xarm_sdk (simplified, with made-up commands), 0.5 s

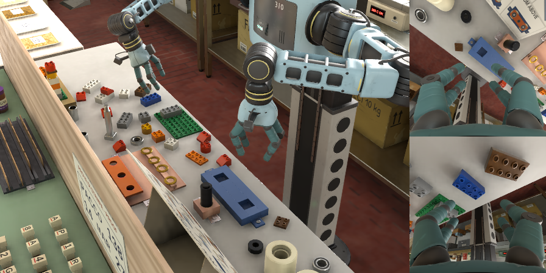R 365 -304 73, -33 24 -91, -59 -80 0, 76, tips 18 -46 132, 19 46 131, -19 46 131, -19 -46 131. L 387 322 194, 0 0 -100, 64 -76 0, 44, tips 19 30 131, 19 -30 131, -19 -30 131, -19 30 131. Base. Camera 954 1110 899, -39 -72 -57, -87 49 -2
right.set_servo_cartesian([365.1, -303.5, 73.2, -179.9, 24.2, -36.5])
right.set_gripper_position(582)
right.move_thumb(18.4, -46.3, 131.5)
right.move_index(18.6, 46.4, 131.4)
right.move_middle(-18.6, 45.9, 131.3)
right.move_ring(-18.6, -45.8, 131.2)
left.set_servo_cartesian([386.8, 321.9, 194.4, 179.9, 0.3, 40.1])
left.set_gripper_position(338)
left.move_thumb(18.6, 30.4, 131.2)
left.move_index(18.6, -30.1, 131.3)
left.move_middle(-18.6, -30.1, 131.3)
left.move_ring(-18.6, 30.0, 131.3)
base.move(0.0, 0.0, 0.0)

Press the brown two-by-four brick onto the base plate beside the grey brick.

right.set_servo_cartesian([373.3, -364.0, 65.9, -180.2, 24.0, -53.1])
right.move_thumb(18.5, -47.2, 131.3)
right.move_index(18.6, 46.8, 131.3)
right.move_middle(-18.6, 45.9, 131.2)
right.move_ring(-18.6, -45.7, 131.1)
left.set_servo_cartesian([386.8, 321.7, 194.3, 180.0, 0.2, 40.1])
left.move_thumb(18.6, 30.4, 131.3)
left.move_index(18.6, -30.0, 131.4)
left.move_middle(-18.6, -29.9, 131.4)
left.move_ring(-18.6, 29.9, 131.4)
base.move(0.1, 0.0, 0.0)
